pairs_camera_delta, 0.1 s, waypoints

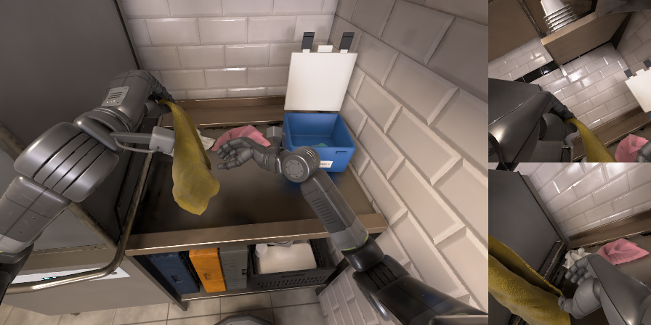R -63 -10 592, -90 36 24, -11 -71 69, 35, tips 15 22 124, 21 72 125, 4 72 126, -12 73 121, -28 74 109. L -156 -118 427, 17 -7 98, 7 100 5, 0, tips 15 -41 125, 22 -52 126, 3 -50 126, -12 -47 122, -28 -49 109. Base. Head -6 46. Camera 1476, 0 -70 -72

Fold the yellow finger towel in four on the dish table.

R: position x=-1 y=+1 z=+0 grip=+1 thumb thumb_x=+0 thumb_y=+0 thumb_z=+0 index index_x=+0 index_y=+0 index_z=+0 middle middle_x=+0 middle_y=+0 middle_z=-1 ring ring_x=+0 ring_y=+0 ring_z=+0 little little_x=+0 little_y=+0 little_z=+0 | L: position x=+1 y=+0 z=-1 thumb thumb_x=+5 thumb_y=-39 thumb_z=-21 index index_x=-4 index_y=+24 index_z=-12 middle middle_x=+2 middle_y=+11 middle_z=-6 ring ring_x=+0 ring_y=-1 ring_z=+0 little little_x=+0 little_y=+0 little_z=+0 | base forward=+0 left=+0 turn_left=+0.0 | head pan=+0.9 tilt=+0.1
